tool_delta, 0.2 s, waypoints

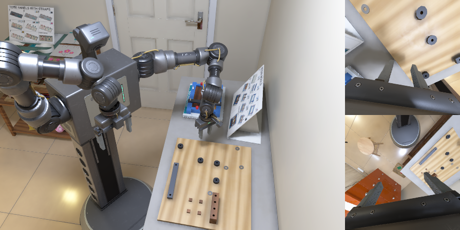R -214 787 747, 0 100 0, 70 0 71, 110. L 162 1172 1128, 0 100 1, -84 1 -54, 46. Base. Camera 1282, -1 67 74, 100 1 0

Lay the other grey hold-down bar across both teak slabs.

R500499501500500500500 L560610499500500535500 B500500500
